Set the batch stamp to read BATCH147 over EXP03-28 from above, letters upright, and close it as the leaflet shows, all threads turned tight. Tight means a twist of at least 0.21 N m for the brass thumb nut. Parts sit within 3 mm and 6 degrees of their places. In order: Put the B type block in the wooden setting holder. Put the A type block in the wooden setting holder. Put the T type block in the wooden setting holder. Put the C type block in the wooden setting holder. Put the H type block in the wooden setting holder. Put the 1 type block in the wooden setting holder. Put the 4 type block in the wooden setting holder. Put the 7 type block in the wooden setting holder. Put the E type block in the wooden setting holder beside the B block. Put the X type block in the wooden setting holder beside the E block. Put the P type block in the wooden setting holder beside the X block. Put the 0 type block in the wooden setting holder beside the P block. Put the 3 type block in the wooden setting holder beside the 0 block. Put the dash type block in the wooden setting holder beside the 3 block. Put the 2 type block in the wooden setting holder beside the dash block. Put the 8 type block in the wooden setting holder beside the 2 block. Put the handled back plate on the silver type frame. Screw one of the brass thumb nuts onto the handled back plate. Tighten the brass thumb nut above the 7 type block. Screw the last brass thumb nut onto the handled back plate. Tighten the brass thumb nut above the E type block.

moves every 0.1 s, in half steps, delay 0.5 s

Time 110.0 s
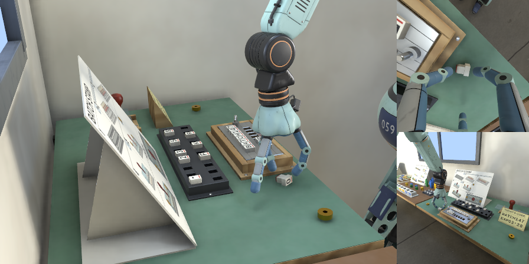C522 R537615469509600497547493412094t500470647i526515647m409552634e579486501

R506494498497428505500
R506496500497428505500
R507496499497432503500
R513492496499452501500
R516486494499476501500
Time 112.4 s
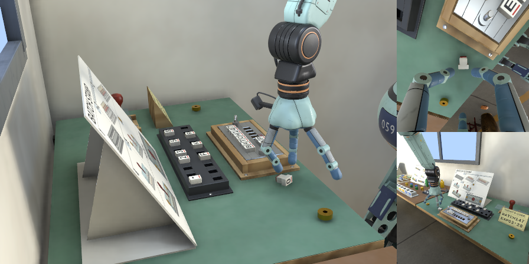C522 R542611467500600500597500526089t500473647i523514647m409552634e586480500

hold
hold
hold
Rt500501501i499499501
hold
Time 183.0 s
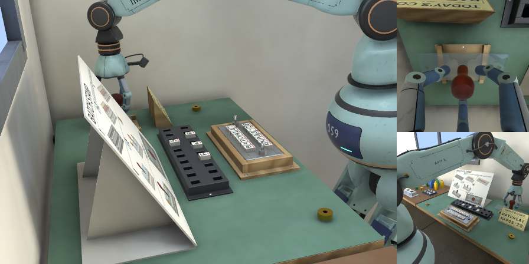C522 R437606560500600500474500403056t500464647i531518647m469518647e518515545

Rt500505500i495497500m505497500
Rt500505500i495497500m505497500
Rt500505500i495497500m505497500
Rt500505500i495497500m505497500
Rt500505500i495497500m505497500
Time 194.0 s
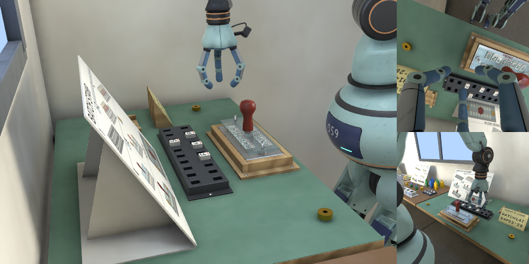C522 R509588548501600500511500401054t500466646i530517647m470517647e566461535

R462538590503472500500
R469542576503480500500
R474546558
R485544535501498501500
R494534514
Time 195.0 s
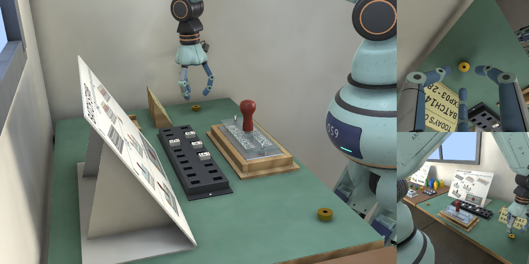C522 R491609591501600500551500414054t500465646i530517647m470517647e541483559

R513536496
R509538498t500504500i496498500m504498500
R501530499i496498499m504498499
R500516500t500511497i486492495m514492495
Rt500503499i495497498m505497498
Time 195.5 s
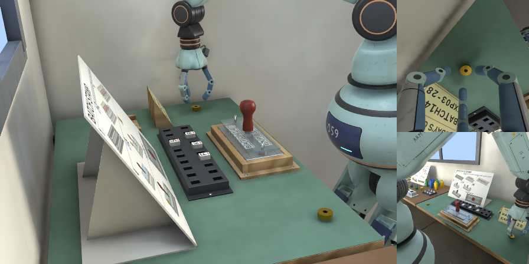C522 R490612592500600500551500414054t500465646i530517647m470517647e540484560

Rt500510497i488493495m512493495
R500500500t500495502i507504503m493504503
Rt500500502i501501503m499501503
Rt500497502i503502503m496502503
Rt500505499i494497498m506496498
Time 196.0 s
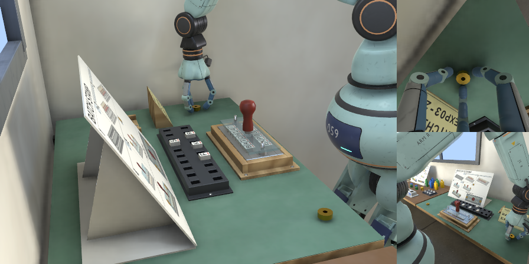C522 R492620591500600500551500414032t500475645i520512644m480512644e537488562

Rt500504500i497498500m503498500
Ri497498501m503498501
Rt500503501
Rt500498501i497498501m503498501
Ri496497500m504498500
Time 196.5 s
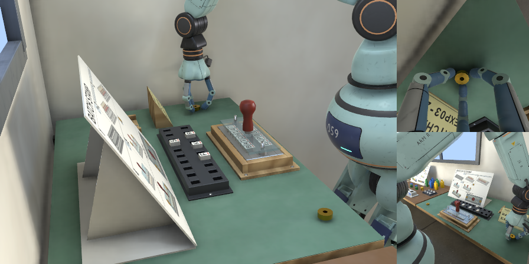C522 R492620591500600500551500414033t500475646i521512646m479512646e537488562

Rt500502499i498499499m502499499
Rt500507497i494496496m506497496
Rt500512496i489494494m511494494
Rt500512495i486492492m514492492
Rm513492493
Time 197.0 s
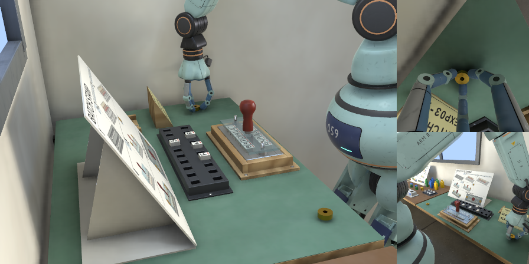C522 R492619591500600500551500414025t500478647i517510647m483510647e537488562

hold
hold
R500480500
R500458500499496501500
R501434499499486501500
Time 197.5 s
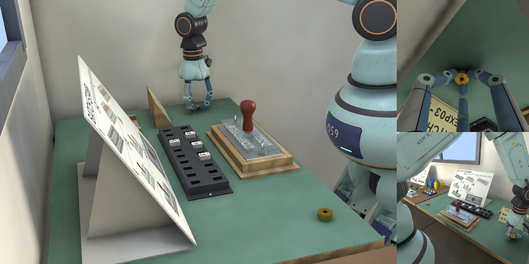C522 R492620591500600500551500414021t500479646i515509646m485509646e537488562

R503422495500478500500
R514426471501472499500
R527444441501470499500
R537472421500470500500
R540492413499470499500
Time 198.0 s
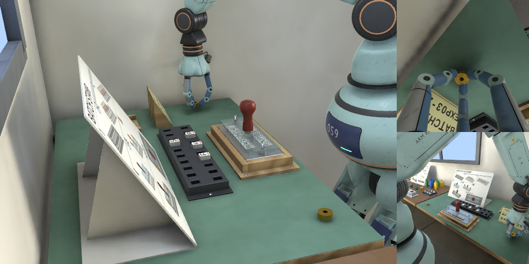C522 R492615591500600500552500415021t500479646i515509646m485509646e539485561

R542500409499470499500
R544500408499468499500
R544500408499470499500
R545500406499470499500
R544500408499470499500
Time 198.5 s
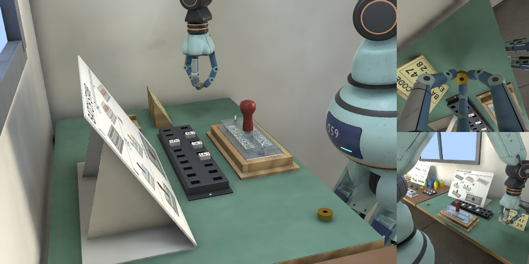C522 R499599578499600501574501433021t500479646i515509646m485509646e551471549

R542500409497474500500
R537504421499484501500
R532510437
R521518457499500499500
R508522479
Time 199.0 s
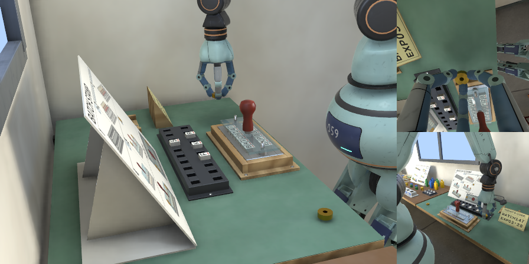C522 R510599555500600501589500455021t500479646i515509646m486509646e558465539

R502514493
hold
R500500500
hold
hold
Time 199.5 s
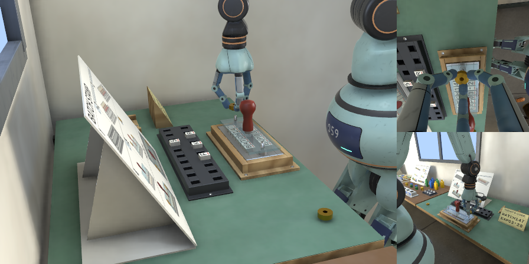C522 R519601535500600501594501467021t500479646i515509646m486509646e562463531

hold
hold
R500502503
Rt500511495i488493494m512492494
R500504503
hold
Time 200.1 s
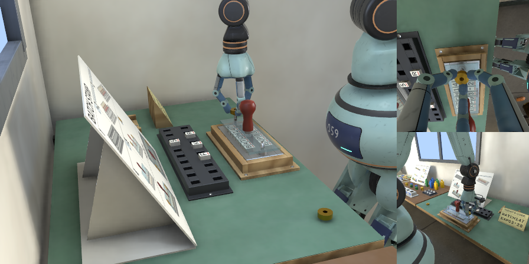C522 R519603534500600500594500466021t500479646i515509646m486509646e560464531

R500504500
R500506500
R500506500
R500504500
hold
hold
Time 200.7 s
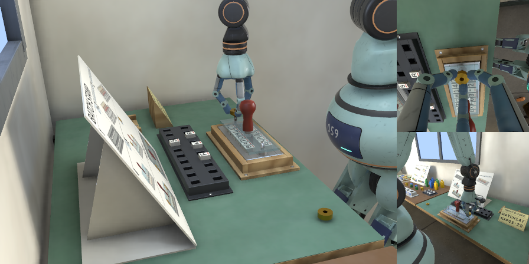C522 R519604535500600500594500466021t500480646i514509646m485509646e560464531

R500500500
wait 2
R500504500500502500500
R500506500
R500506500500504500500
R500504500500508500500
R500504500500514500500
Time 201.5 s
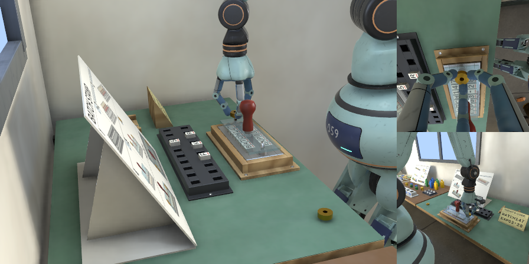C522 R519605535500600500594500466021t500480646i514509646m485509646e558465531

R500502500500524500500
R499502499500558500500
R499502499500590500500
R499502499500606500500
R499502499500606500500
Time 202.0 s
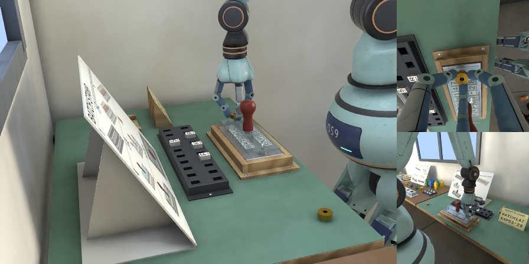C522 R519607535500600500592500462021t500480646i515509646m486510646e557466531

R497502500499606499500
R497502500497610500500
R497502500500608500500
R497502500500606500500
R497502503500606500500
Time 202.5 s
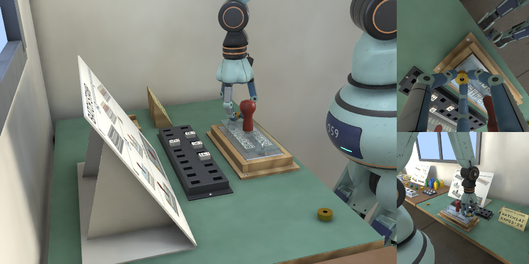C522 R519607535500600500545500411021t500480646i515509646m486510646e557466531

R497502503500606500500i487494494
R499502501500606500500
R500502503499608501500
R500502503499608501500
R500502503499608499500
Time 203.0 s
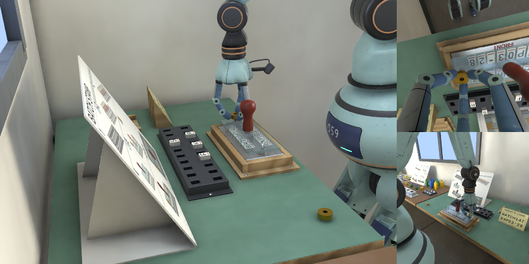C522 R518607535500600500447500415021t500480646i515509646m486510646e557466531

R500502503499608499500
R500502503500608500500
R501502504500606500500
R503502503500608500500
R501502501500608500500i486494493
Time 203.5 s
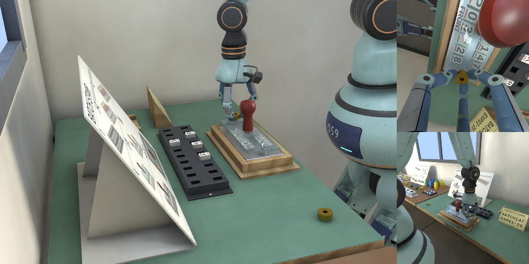C522 R518607535500600500401500511021t500480646i515509646m486510646e557466531

R501502501500610500500
R503502500500610500500
R503500500500608500500
R503500500500608500500
R503502500500606500500
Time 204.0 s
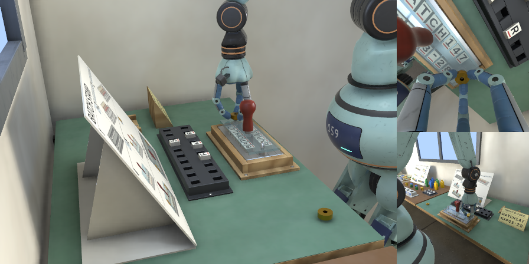C522 R519607536500600500448500585021t500479646i515509646m486510646e557466532

R503502500500606500500
R501500499500608500500
R501500499500608500500
R501502499500600500500
R501502499500564500500
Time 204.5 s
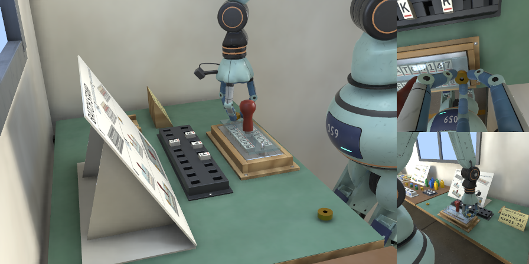C522 R519607536500600500547500588021t500479646i515509646m486509646e557466532

hold
R500500500
hold
Rt500509497i490496496m508493496
R500502500500494500500t500503499i497499499m503498499
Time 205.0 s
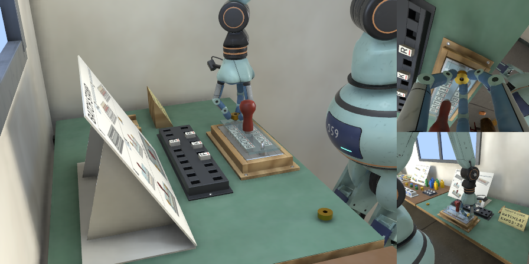C522 R519607535500600500599500513021t500479646i515509646m486509646e557466531

R500502500500482500500t500499500i501500500m499501500
R501502501500446500500t500497500i503501500m497502500
R500502503500410500500t500496500i504502500m497502500
R499500501500394500500
R499498501500392500500
R499498501500390500500t500501500i503501500m497502500
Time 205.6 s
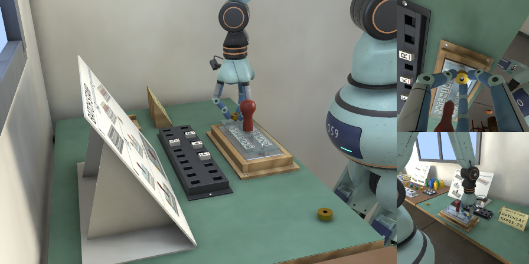C522 R519607535500600500599500511021t500479646i515509646m485509646e557466531

R497500503500392500500t500501500m497501500
R497500503501392501500m497501500
R499500501501390501500
R499500499500392500500t500499500
R497500500500394500500m499500500
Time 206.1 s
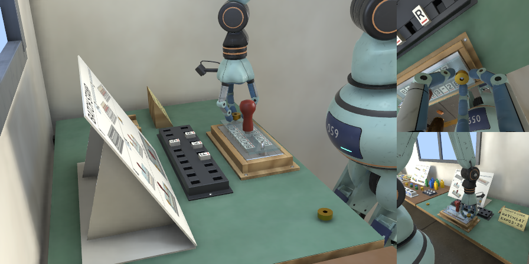C522 R519607536500600500553500585030t500475646i519512646m482512647e557466532

R497500500500394500500i501500500
R499500499500390500500
R499500499500390500500
R499500499500392500500
R499500499500392500500
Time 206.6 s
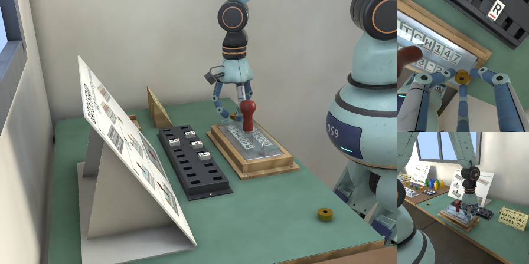C522 R519607536500600500463500593033t500475646i521512646m479513647e557466532

R500500497501392501500
R500500497501392501500
R500500497501390499500
R500500497501392499500
R501500499500392500500
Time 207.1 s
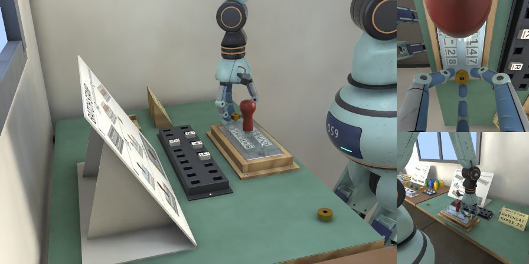C522 R518607536500600500401500517035t500475646i522512646m478513647e557466532

R503500497500392500500
R503500497500390500500
R501498499500390500500
R501498501501392501500
R503500500501392501500
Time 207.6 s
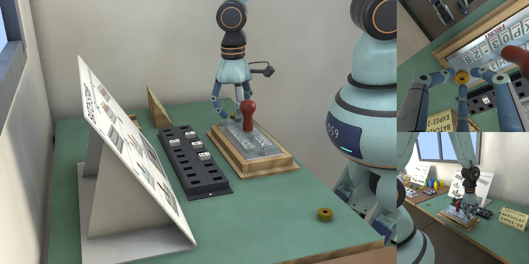C522 R518607535500600500436500423035t500475646i522512646m478513647e557466531

R503500500500392500500
R501500501500392500500
R501500501500398500500
R501500501500436500500
hold
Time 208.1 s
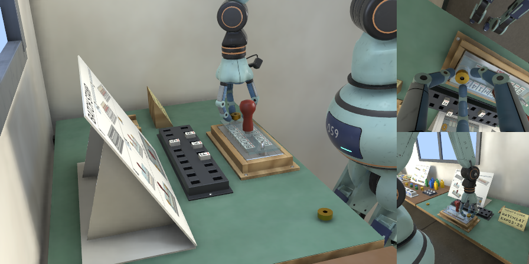C522 R519606535500600500533500405035t500475646i522512646m478513647e557466531

hold
hold
Rt500505500i496498500m504497500
hold
R500500500500502500500i496498500m505497500
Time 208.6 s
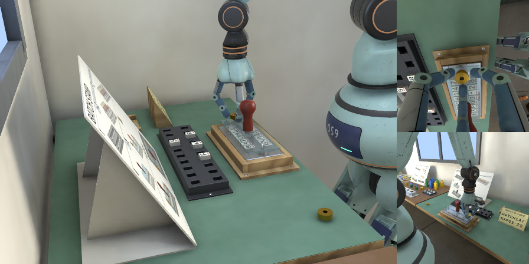C522 R519607535500600500594500466035t500475646i522512646m478513647e557466531

R500500500500506500500t500499500i496498500m505498500
R501500499500516500500i496498500m505498500
R501500499500528500500i496498500m505497500
R499500499500560500500t500505499i496498498m504498498
R497500500500592500500t500510497i491495495m509495495
R497500500500606500500t500514494i485492491m514491490
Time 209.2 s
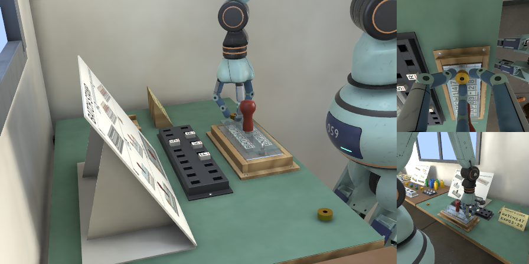C522 R519606535500600500594500466027t500478647i519511647m482510647e557466531

R497500500500608500500t500513494i485492491m515488490
R497500500500606500500m514488491
R497500500500608500500m513488491
R497500503499606499500
R497498503497606500500i486492492
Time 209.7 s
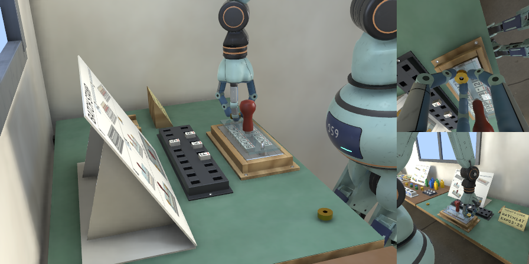C522 R519607535500600500561500421021t500479647i515509646m487510647e557466531

R499498501500608500500
R499500501500608500500
R500500503500608500500
R500498503500608500500
R500498503500606500500m512488492
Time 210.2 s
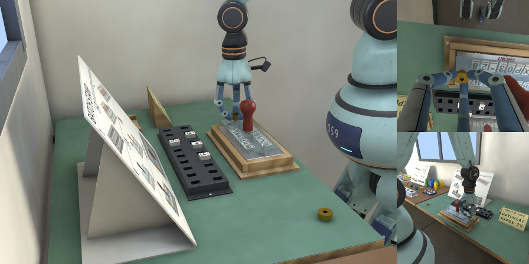C522 R518607535500600500465500406020t500479646i515509646m487510646e557466531

R500500503499608501500
R500500503499608501500
R503498503500606500500
R503500503500608500500
R503500500499606501500
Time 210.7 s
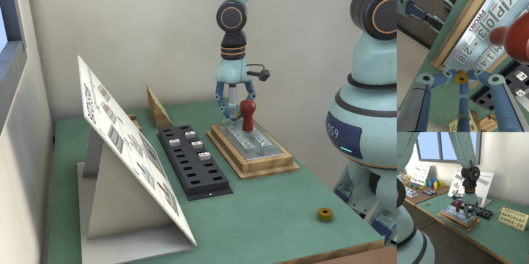C522 R518607535500600500402500482020t500479646i515509646m487510646e556466531

R503498500499608501500
R503500500499608499500
R503500500499608499500
R501498499500608500500
R501500499500608500500
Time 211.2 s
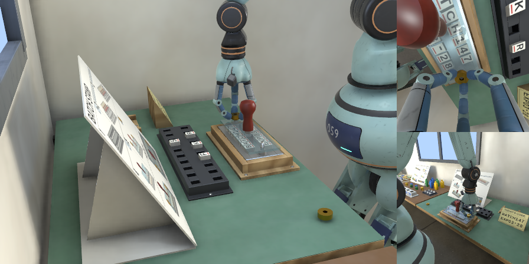C522 R518607536500600500433500574020t500479646i515509645m487510646e557466532

R501500499500608500500t500513494i486493493m512487492
R503498497500608500500
R502500496500606500500
R500500497500608500500
R500498497500602500500
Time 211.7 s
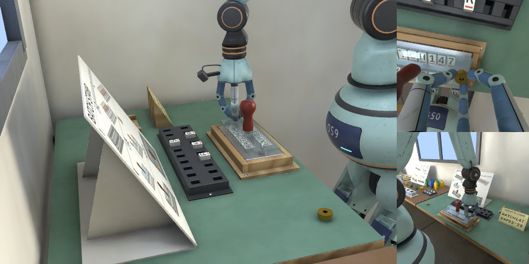C522 R519607536500600500519500598020t500479646i515509645m487510646e557466532

R500500497500564500500
hold
hold
R500498500500500500500
Rt500510496i490494495m509491494
